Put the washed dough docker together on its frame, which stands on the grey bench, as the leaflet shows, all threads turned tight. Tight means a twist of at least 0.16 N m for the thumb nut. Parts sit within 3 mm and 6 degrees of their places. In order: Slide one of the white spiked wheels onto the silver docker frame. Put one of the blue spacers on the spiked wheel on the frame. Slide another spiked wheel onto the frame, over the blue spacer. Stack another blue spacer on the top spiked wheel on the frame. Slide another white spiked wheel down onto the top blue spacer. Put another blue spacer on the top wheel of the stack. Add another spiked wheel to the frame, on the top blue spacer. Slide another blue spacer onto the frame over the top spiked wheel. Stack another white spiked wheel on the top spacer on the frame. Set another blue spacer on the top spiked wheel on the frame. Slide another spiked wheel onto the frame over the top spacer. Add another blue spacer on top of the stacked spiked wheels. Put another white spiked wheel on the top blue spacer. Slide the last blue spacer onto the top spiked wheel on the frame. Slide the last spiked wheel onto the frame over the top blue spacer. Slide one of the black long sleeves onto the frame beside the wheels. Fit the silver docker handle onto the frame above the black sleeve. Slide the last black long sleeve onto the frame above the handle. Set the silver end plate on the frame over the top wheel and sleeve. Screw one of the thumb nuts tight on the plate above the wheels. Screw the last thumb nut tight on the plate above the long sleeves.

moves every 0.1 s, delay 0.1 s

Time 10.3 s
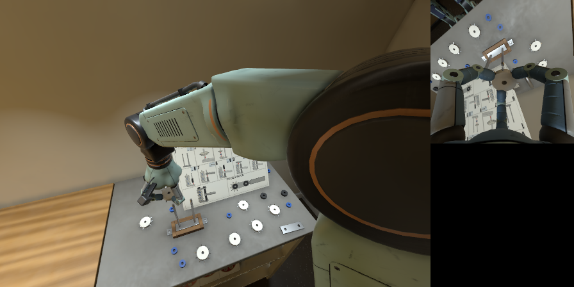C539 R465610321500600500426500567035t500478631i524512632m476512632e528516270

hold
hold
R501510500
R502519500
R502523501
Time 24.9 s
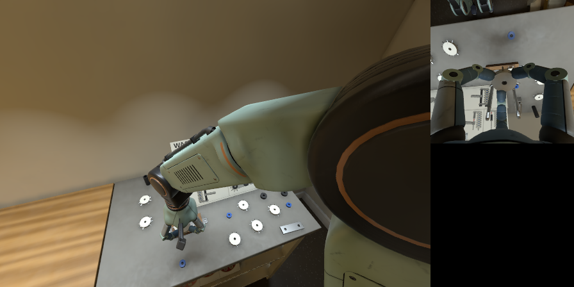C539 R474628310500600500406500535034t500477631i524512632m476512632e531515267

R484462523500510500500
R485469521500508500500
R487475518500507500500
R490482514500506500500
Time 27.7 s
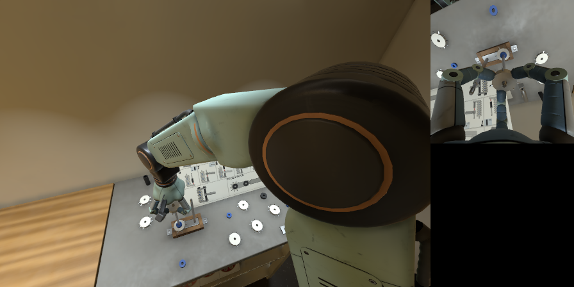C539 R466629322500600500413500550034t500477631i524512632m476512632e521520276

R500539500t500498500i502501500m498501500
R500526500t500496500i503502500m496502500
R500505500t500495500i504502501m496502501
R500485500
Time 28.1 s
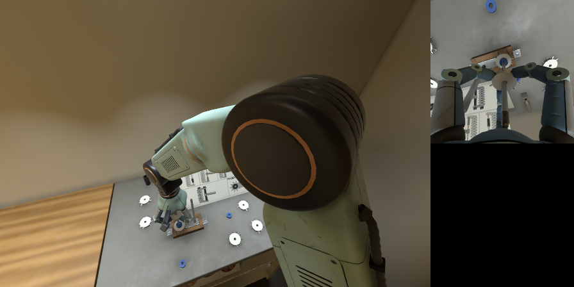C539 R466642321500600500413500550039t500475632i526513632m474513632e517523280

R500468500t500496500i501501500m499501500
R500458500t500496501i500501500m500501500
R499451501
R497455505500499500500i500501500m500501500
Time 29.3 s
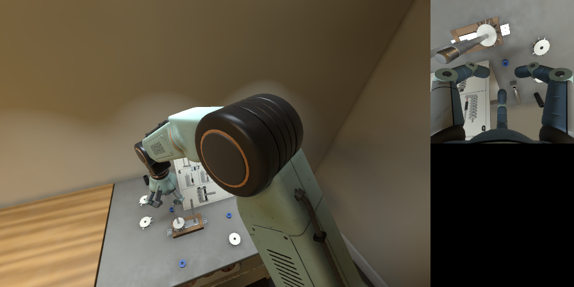C539 R455642338501600499410501543047t500468633i528516633m472516633e508533290

R496540508
R498533505
R499526503
R499518501
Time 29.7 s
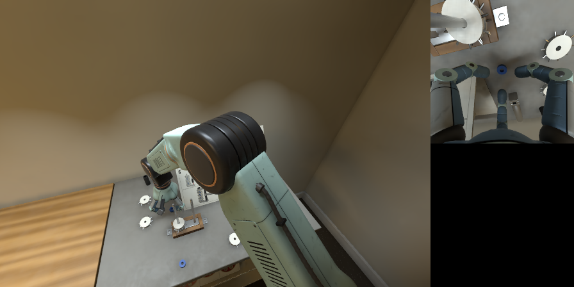C539 R453660341500600500409500542047t500468633i528516633m472516633e502542296

R500510500
hold
hold
hold
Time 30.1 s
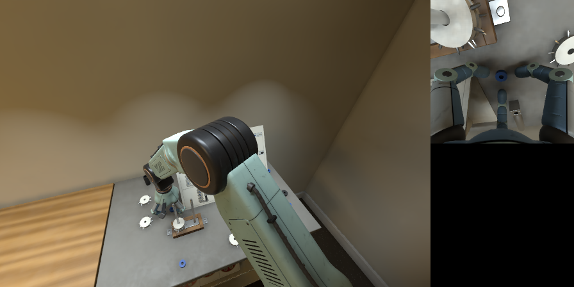C539 R453665342500600500409500542047t500468633i528516633m472516633e500545298

hold
R500506500t500511500i489494500m510494500
R500511499
R500508500t500510500i489494500m511494500
R500502500t500511500i489494500m511494500
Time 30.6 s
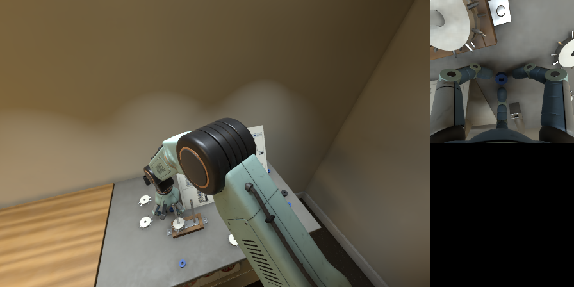C539 R453668342500600500409500542032t500476633i521512633m478512633e500546299

Rt500509500i491495500m510495500
Rt500508500i496497500m504498500
Rt500498498i496498497m503498497
R500501500t500503494i490494491m509494491
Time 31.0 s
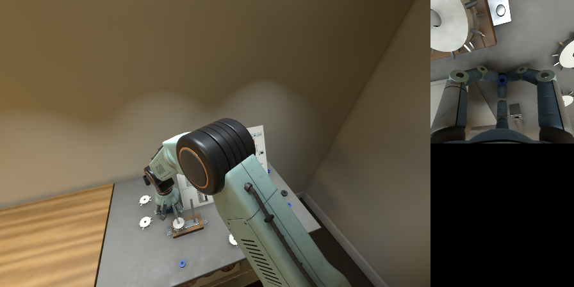C539 R452668342500600500409500542017t500484634i514508634m486508634e500546299

R500495500t500507492i485491487m515491487
R501484500t500510493
R502471497t500509494
R504460494
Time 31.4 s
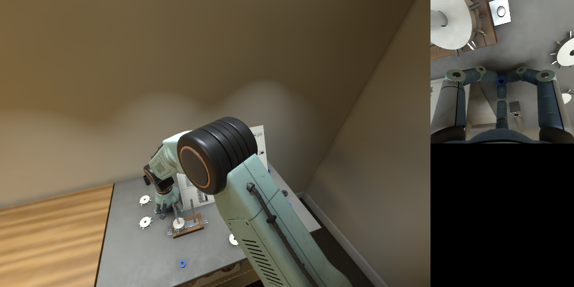C539 R453663341500600500409500542016t500482631i513507632m486507631e502542296

R507453491500501500500
R509449489499502500500
R511449488
R512450486
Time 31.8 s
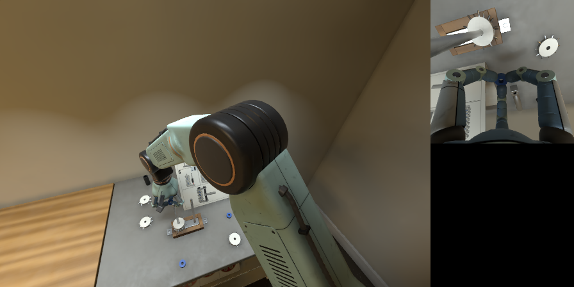C539 R455645338499600500410499543016t500483631i513507632m486507631e508533290

R513453483500501499500
R514459480500502499500
R512467479499503500500
R510475479499504500500
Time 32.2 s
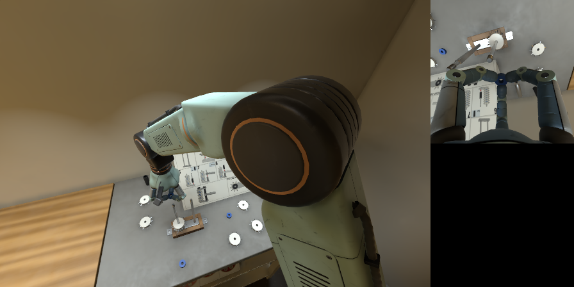C539 R462623330500600500411500545016t500483631i513508632m486507631e521521277

R507483482500504499500
R504489486500503499500t500509495i487491489
R501495492
R500499497499501500500
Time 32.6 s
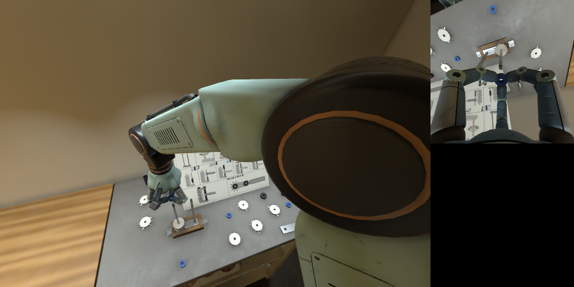C539 R464617322500600501413500550016t500482631i513507632m486507631e525518272

R500500500
hold
hold
hold
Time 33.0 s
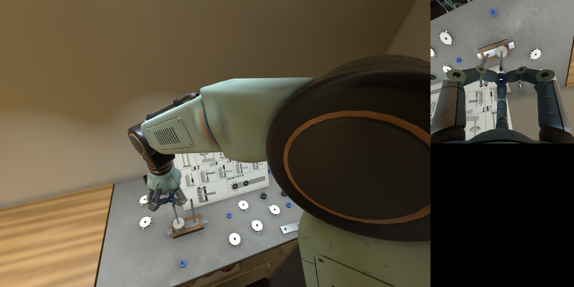C539 R464617322500600500414500550016t500482631i513507632m486507631e525518272

hold
R500507501
R500513501
R500515501
R501514500
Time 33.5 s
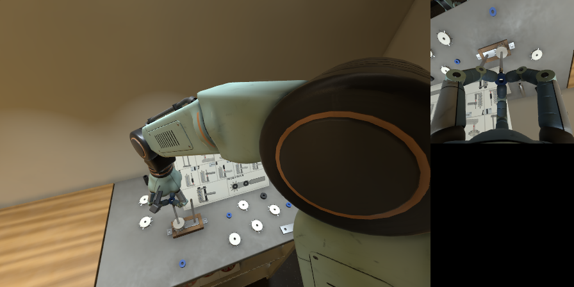C539 R464621322500600500414500550016t500482631i513507632m486507631e524518274

R501513500
R500512500
R500512500
R500511500
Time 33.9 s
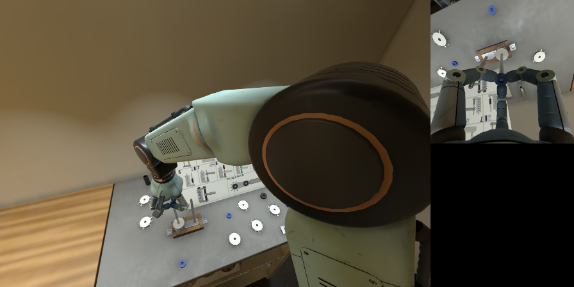C539 R465626322500600500414500550016t500482631i513507632m486507631e523519275

R500506500i487490489m514492490
hold
R500500500
hold
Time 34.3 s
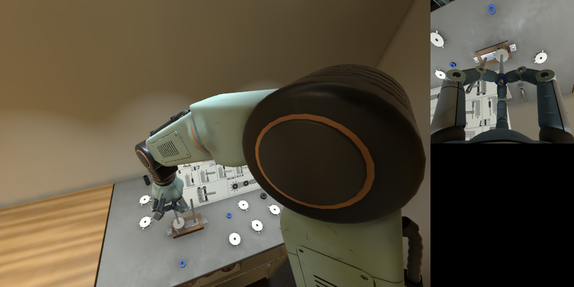C539 R465628322500600500414500550015t500482631i513506631m487507631e522520276

R500503500t500507496i490493493m510494493
R500520500t500502499i496498498m504498498
R500536500t500499500i501500500m499500500
R500537500t500497500i503501500m497502500
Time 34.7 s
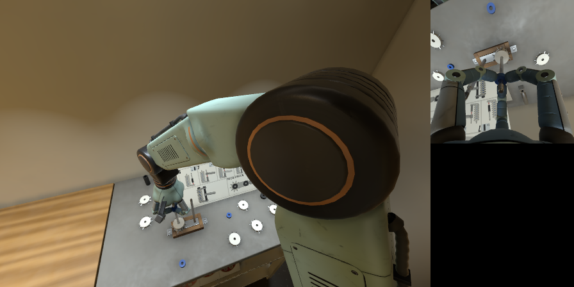C539 R465634323500600500413500550016t500481632i513506631m487507632e520521277

R500527500t500495500i504502500m496503500
R500506500t500485502i516510503m484510503
R500488499t500482509i524515514m477514514
R500473499t500475514i522514513m478513513
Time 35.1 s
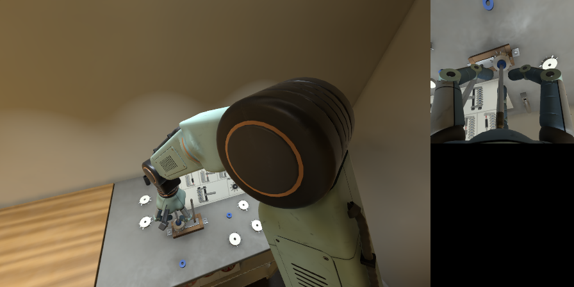C539 R465641322500600500413500550037t500471633i522512633m477513634e516524281

R500464500t500483511i514509509m486509509
R500457500i509506504m491505504
R498457500
R486472500500504500500m497502501
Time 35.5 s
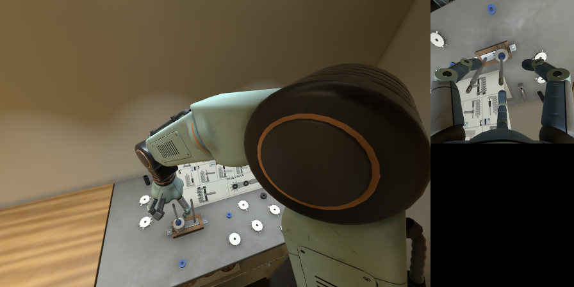C539 R464625322500600500414500550081t500451647i542524646m458524646e522520276

R473491500500507500500t500498500
R466513501500507499500
R465527503500507500500
R466535504500506500500
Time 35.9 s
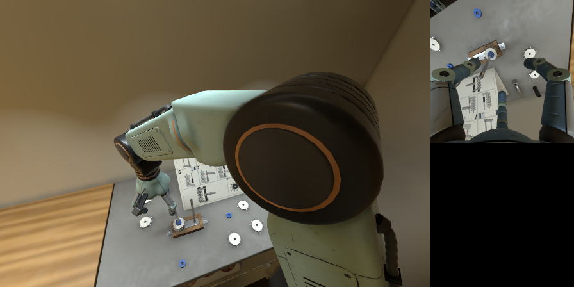C539 R453624323501600500418501558085t500449647i544525647m456525647e518522276

R469537505500504501500
R470538506500503501500
R471538506500503501500
R474536505501503501500
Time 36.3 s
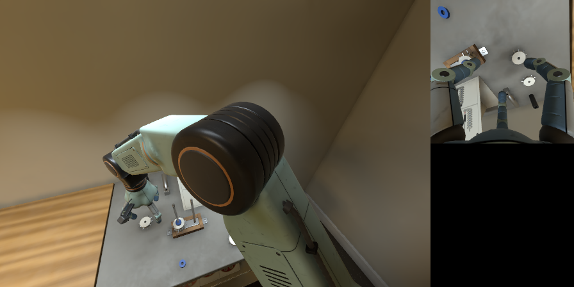C539 R438642325500600499423501563085t500449647i544525647m456526647e500535285

R478534504501503500500
R484529503
R489526503500501501500
R494520502
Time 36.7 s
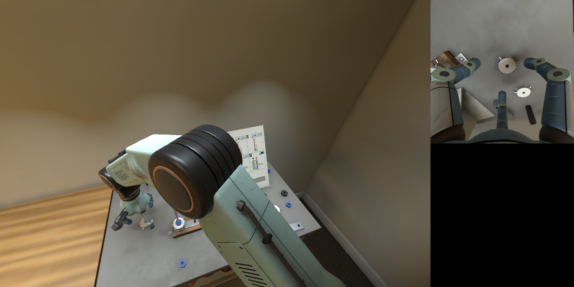C539 R430655327500600500425500566085t500449647i544525647m456526647e492545289

R498515501
R499508500
hold
R500500500
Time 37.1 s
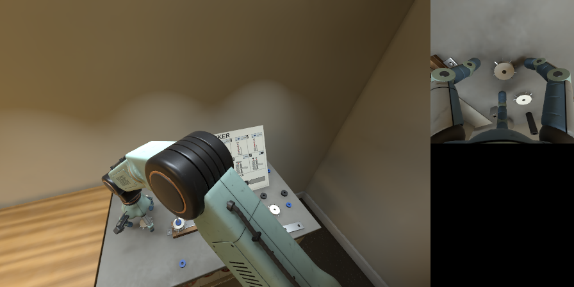C539 R430659327500600500425500566085t500449647i544525647m456526647e491547290

hold
hold
R499511500t500511496i490494494m510494494
R498522500t500512494
R499520501t500512492i489494491m510494491
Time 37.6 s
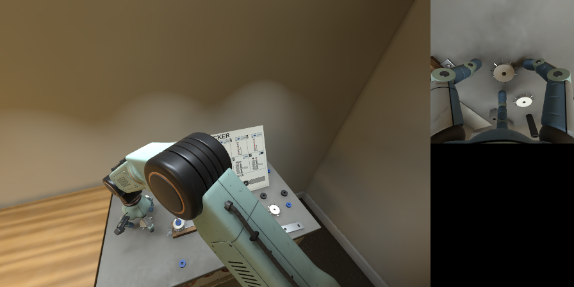C539 R429663327500600500425500566074t500455645i539522644m462522644e490548290

R500512501t500511491i488493490m511493490
R500508500t500512491i490494492m511494492
R499508500t500509494i491494495m510494495
Ri492496498m508496498
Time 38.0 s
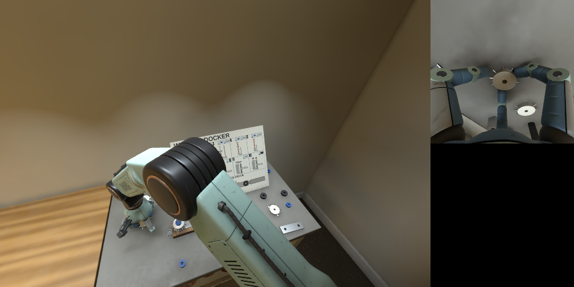C539 R429667327500600500425500566044t500470634i526515634m474515634e488552292

Rt500502500i499500500m497503501
Rt500503500
Rt500506500i499501499
Rt500509500
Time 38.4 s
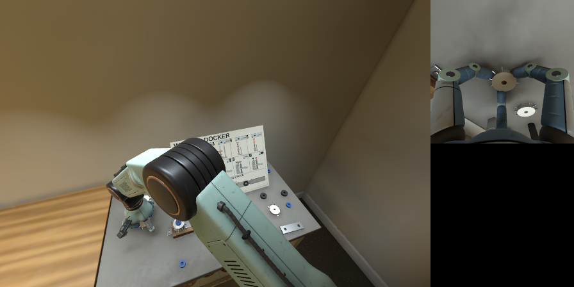C539 R429668327500600500425500566040t500474633i525513633m473514633e488552292

Rt500501499i496499499m504499499
Rt500501498i492496497m508496497
R500501500t500503496i488493494m512494494
R501494500t500505497i487493494m512494494
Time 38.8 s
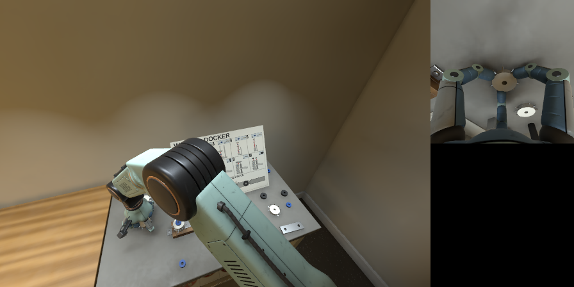C539 R429668327500600500425500566037t500477632i525513632m474513632e488552292

R502484499m512496495
R507472498500501500500i488495494
R514463497
R521457496
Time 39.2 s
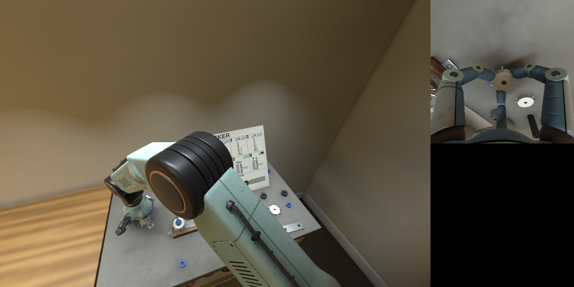C539 R432657326499600500425499567035t500478631i524512632m475512632e493544289

R526454496
R529454495500501499500
R530455495
R530455495
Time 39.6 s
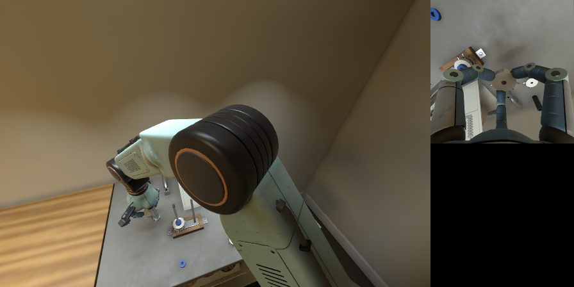C539 R442640325499600501426499567035t500478631i524512632m475512632e502533284

R531456495499501500500
R531459495
R530461496
R526467497
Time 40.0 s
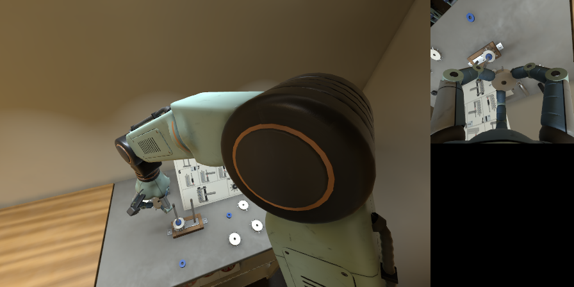C539 R456622322499600500426499568035t500478631i524512632m475512632e517522277

R522474497500499499500
R517481498
R512485499
R506492500
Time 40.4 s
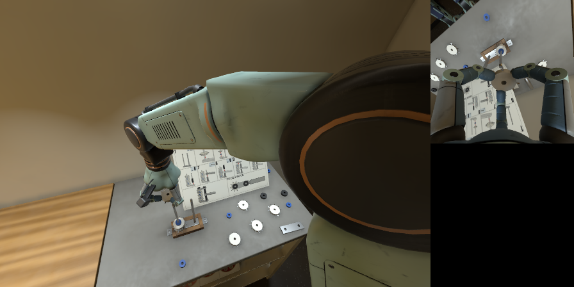C539 R465611321499600500426499567035t500478631i524512632m475512632e527517271

hold
hold
hold
hold
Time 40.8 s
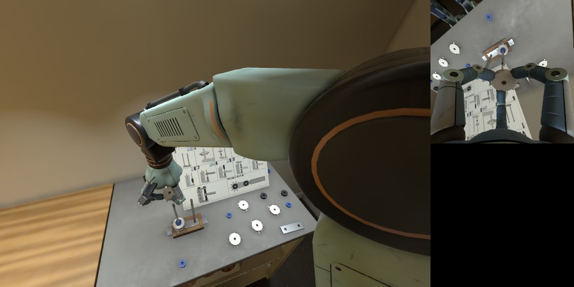C539 R466610321500600500426500567035t500478631i524512632m475512632e528516270

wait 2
R500510500
R500519500
R500523500
R500522500
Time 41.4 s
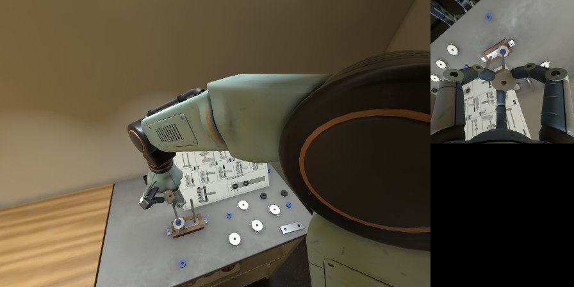C539 R466616321500600500426500567035t500478631i524512632m475512632e527517271

R500519500
R500515500
R500513500t500504498i488496494m512497494
R501513500
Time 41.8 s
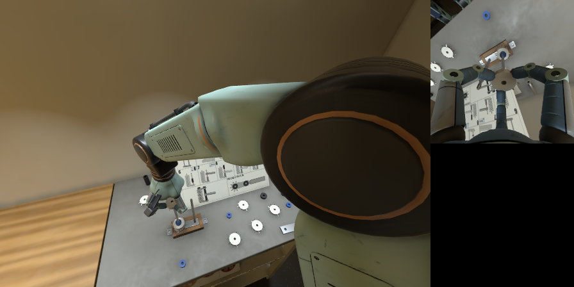C539 R465623321500600500426500567035t500478631i524512632m475512632e525518273

R500512500
R500510500
R500506500
hold
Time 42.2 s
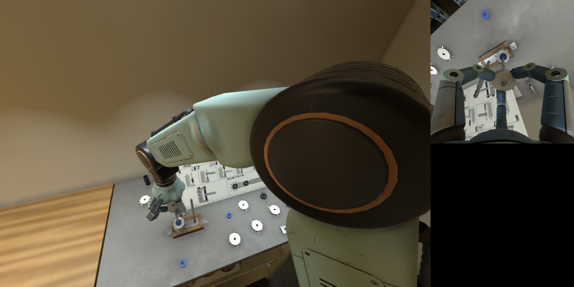C539 R466628321500600500426500567035t500478631i524512632m475512632e523519275

hold
hold
R500521500t500502499i493498497m507498497
R500539500t500501500i499500500m501500500
R500539500t500498500i502501500m498501500
